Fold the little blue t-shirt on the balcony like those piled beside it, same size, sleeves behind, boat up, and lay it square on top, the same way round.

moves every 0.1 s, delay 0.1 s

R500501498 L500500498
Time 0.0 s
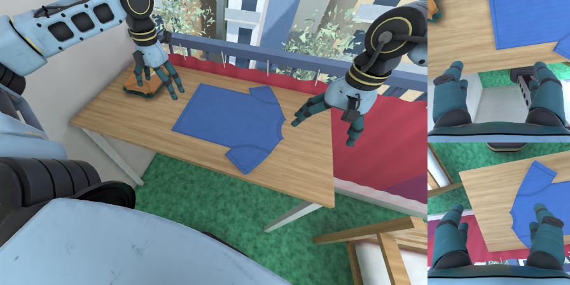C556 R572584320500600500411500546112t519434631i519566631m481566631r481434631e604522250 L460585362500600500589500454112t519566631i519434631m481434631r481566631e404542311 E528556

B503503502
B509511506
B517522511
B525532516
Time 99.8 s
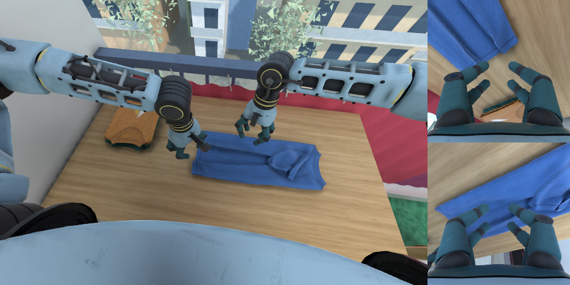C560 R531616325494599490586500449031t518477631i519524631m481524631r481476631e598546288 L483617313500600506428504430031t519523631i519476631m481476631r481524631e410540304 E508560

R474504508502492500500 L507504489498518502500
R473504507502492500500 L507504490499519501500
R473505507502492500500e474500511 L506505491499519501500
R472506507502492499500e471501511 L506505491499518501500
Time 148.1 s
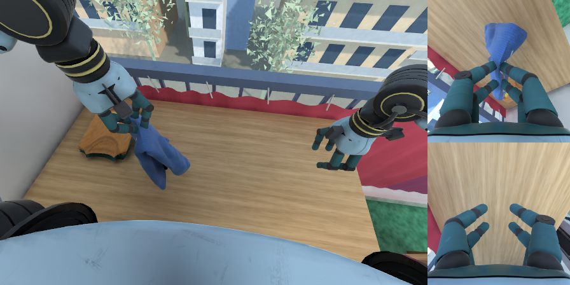C560 R577603300500600500495500400035t518474631i519526631m481526631r481474631e629545244 L459573305505600505426508433000t517506631i519490631m481492630r481509632e386538281 E508560

L470501493501488499500
L470501493501488500500
L470501493501488500500
L470502493501488500500
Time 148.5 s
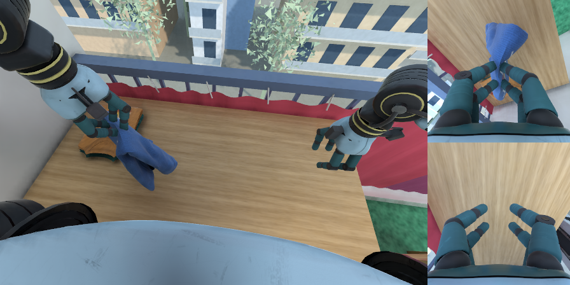C560 R577603300500600500495500400035t518474631i519526631m481526631r481474631e629545244 L448573303506600507436509423000t517506631i519490631m481492630r481509632e380543268 E508560

L471502494501489499500
L471501494501489499500
L471501495501489500500
L472501495501489500500
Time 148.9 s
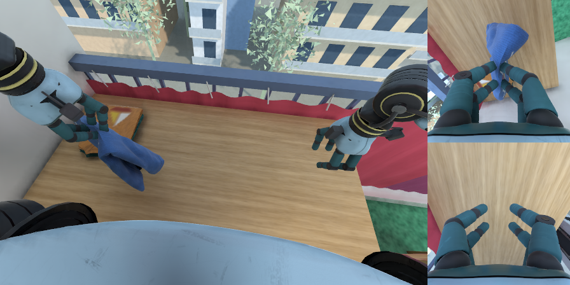C560 R577603300500600500495500400035t518474631i519526631m481526631r481474631e629545244 L438573301506599510448511416000t517506631i519490631m481492630r481509632e377547256 E508560

L473501495501489500500
L474502494501489500500
L474502494501489500500
L475503494501490500500
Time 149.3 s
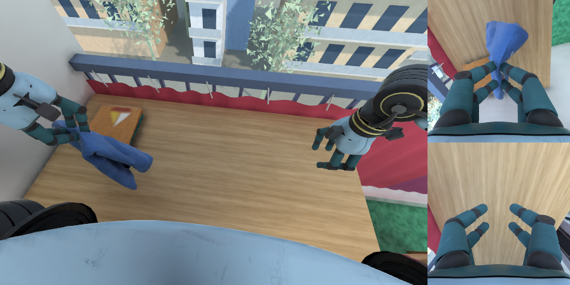C560 R577603300500600500495500400035t518474631i519526631m481526631r481474631e629545244 L428573300505599512459513410000t517506631i519490631m481492630r481509632e376551245 E508560

L476502495501490500500
L476502496501491500500
L477502497501491500500e503500478
L477503497501492500500e504496477
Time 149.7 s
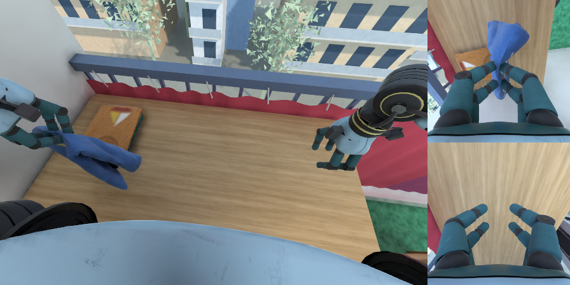C560 R577603300500600500495500400035t518474631i519526631m481526631r481474631e629545244 L419574298505599513470514406000t517506631i519490631m481492630r481509632e377554236 E508560

L479503497501492500500e504493477
L479503497501492500500e505492480
L480503498500493501500e504489482
L481503498500493501500e504489484
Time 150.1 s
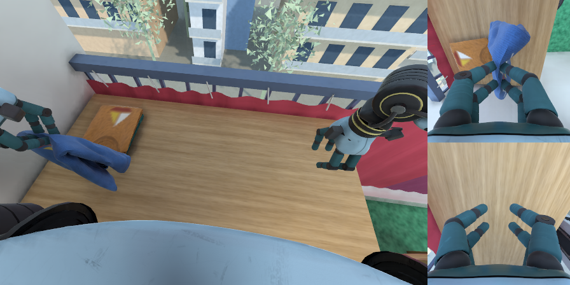C560 R577603300500600500495500400035t518474631i519526631m481526631r481474631e629545244 L411575298504599515479515403000t517506631i519490631m481492630r481509632e379553227 E508560

L483503498500494501500e503492485
L484503498501494500500e504497489
L485503498501494500500
L487503498501495500500
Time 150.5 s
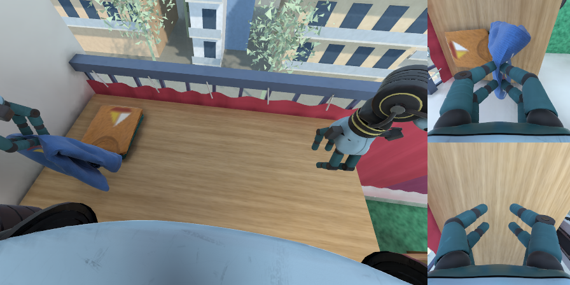C560 R577603300500600500495500400035t518474631i519526631m481526631r481474631e629545244 L405576297502599515486515402000t517506631i519490631m481492630r481509632e380550222 E508560

L491502499
L496501499500498500500
L499501499
hold
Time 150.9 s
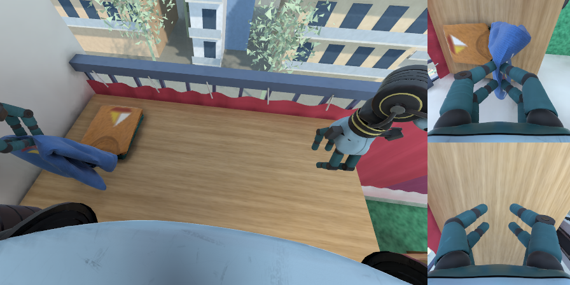C560 R577603300500600500495500400035t518474631i519526631m481526631r481474631e629545244 L402577297502599516490516402000t517506631i519490631m481492630r481509632e381550220 E508560

hold
hold
hold
L501500499
hold
hold
L501501498
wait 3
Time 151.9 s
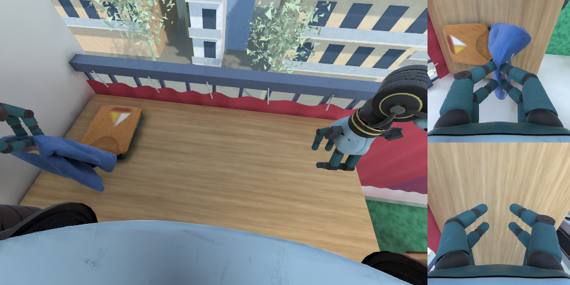C560 R577603300500600500495500400035t518474631i519526631m481526631r481474631e629545244 L403577297502599515490516402000t517506631i519490631m481492630r481509632e381550220 E508560

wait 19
E501499
E515494
E544485
E578474
E606465
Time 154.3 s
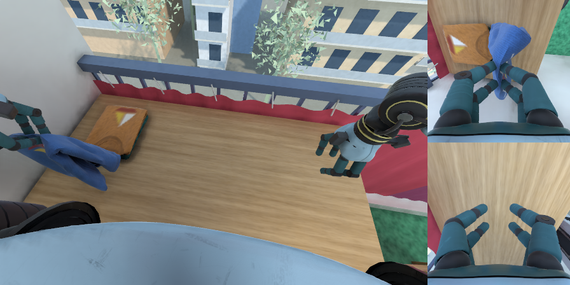C559 R581603295500600500489500401035t518474631i519526631m481526631r481474631e629546237 L406577303503599515485516402000t517506631i519490631m481492630r481509632e381550227 E511559

E619460
E615462
E593469
E558481
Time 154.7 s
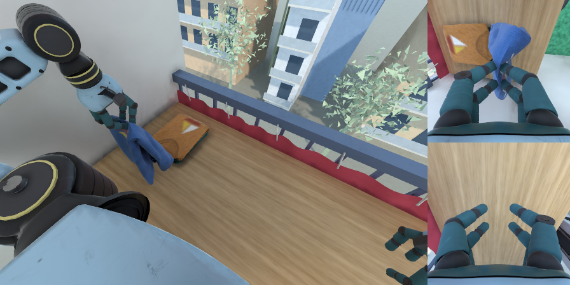C550 R600606251500600500445500416035t518474631i519526631m481526631r481474631e617548176 L448580336509599512442516420000t517506631i519490631m481492630r481509632e391553280 E538550

hold
hold
hold
hold
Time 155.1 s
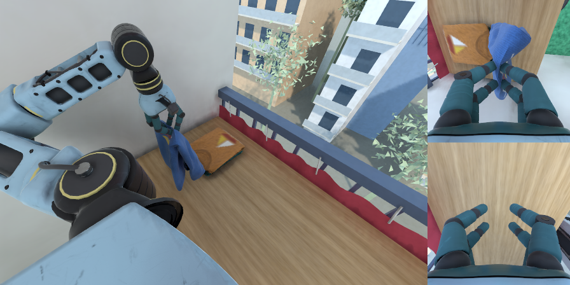C546 R602608230500600500430500429035t518474631i519526631m481526631r481474631e604550154 L470581344512599510427516433000t517506631i519490631m481492630r481509632e403555300 E550546

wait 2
L499503498
L498506497499500501500
L497508496498500502500
L496509495498500502500
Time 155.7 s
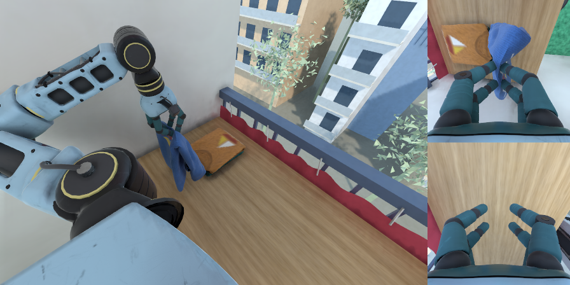C546 R602608230500600500430500429035t518474631i519526631m481526631r481474631e604550154 L470582344511599510427515433000t517506631i519490631m481492630r481509632e403555300 E550546

L497509496498500503500
L498510496498500503500
L499510497498500503500
L499510498498500503500
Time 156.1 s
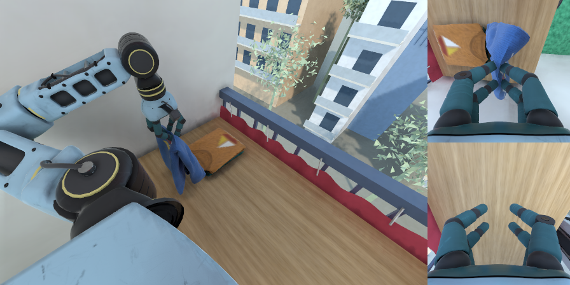C546 R602608230500600500430500429035t518474631i519526631m481526631r481474631e604550154 L469586342508599507426510433000t517506631i519490631m481492630r481509632e403554300 E550546

L500510499498499502500
L502510500498499502500
L504510502498500502500
L506511504498500502500
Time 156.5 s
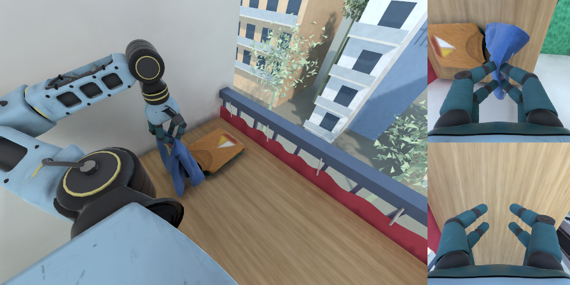C546 R602608230500600500430500429035t518474631i519526631m481526631r481474631e604550154 L470589342505600504427506432000t517506631i519490631m481492630r481509632e403553301 E550546

L508510506
L510509508499500502500
L510507508499500502500
L511506508
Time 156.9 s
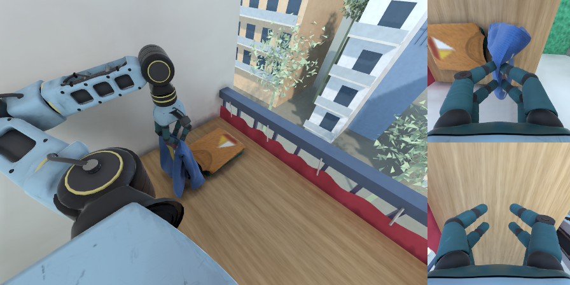C546 R602608230500600500430500429035t518474631i519526631m481526631r481474631e604550154 L473592345502600502426503433000t517506631i519490631m481492630r481509632e405552306 E550546

L510505507499500501500
L510504508
L511503509499500500500
L511503509
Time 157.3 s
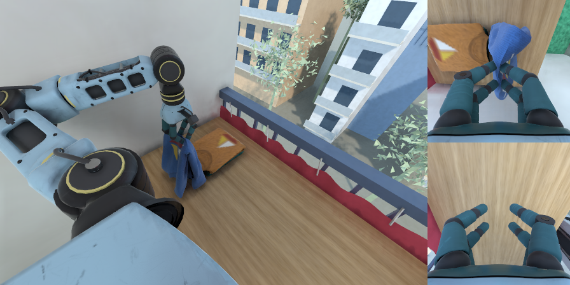C546 R602608230500600500430500429035t518474631i519526631m481526631r481474631e604550154 L477594348500600501426501433000t517506631i519490631m481492630r481509632e409551312 E550546

L511503510499499501500
L511503510
L511502510
L511503509500500501500
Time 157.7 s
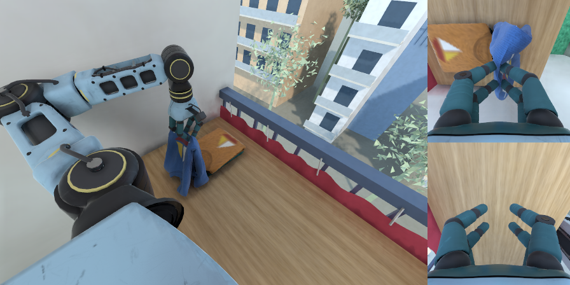C546 R602608230500600500430500429035t518474631i519526631m481526631r481474631e604550153 L481595352499600499426499432000t517506631i519490631m481492630r481509632e412551318 E550546

L510503508
L509504508499500501500
L509505508
L509506508
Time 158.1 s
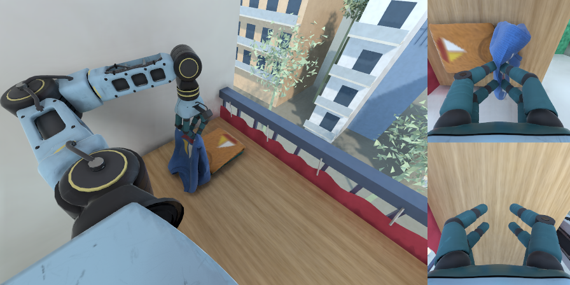C546 R602608230500600500430500429035t518474631i519526631m481526631r481474631e604550153 L484596355498600498426497432000t517506631i519490631m481492630r481509632e416551323 E550546

L509506508500500501500
L509506507
L508506507499500501500
L507507506
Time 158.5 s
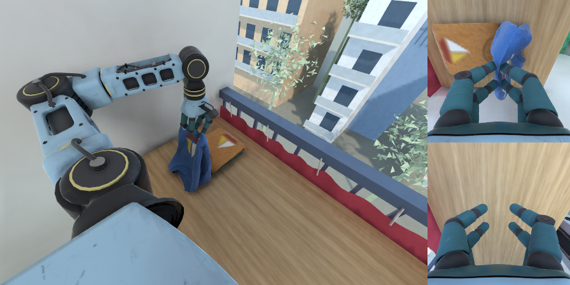C546 R602608230500600500430500429035t518474631i519526631m481526631r481474631e604550153 L488598358497600498426496433000t517506631i519490631m481492630r481509632e420551327 E550546

L507507506
L507507506
L507506506500500501500
L506506505
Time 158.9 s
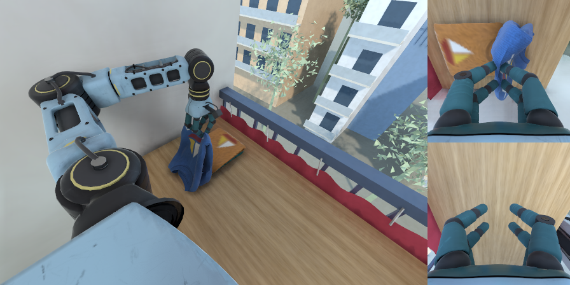C546 R602608230500600500430500429035t518474631i519526631m481526631r481474631e604550153 L490600361497600497426495433000t517506631i519490631m481492630r481509632e423552330 E550546

L505506504
L505506504
L504506504500500500500
L504505503
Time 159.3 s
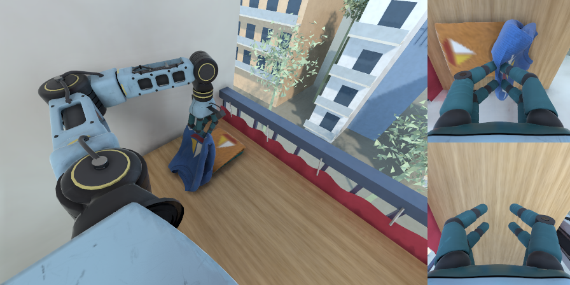C546 R602608230500600500430500429035t518474631i519526631m481526631r481474631e604550153 L492602363496600496426494433000t517506631i519490631m481492630r481509632e425552332 E550546

L502504502
hold
hold
hold
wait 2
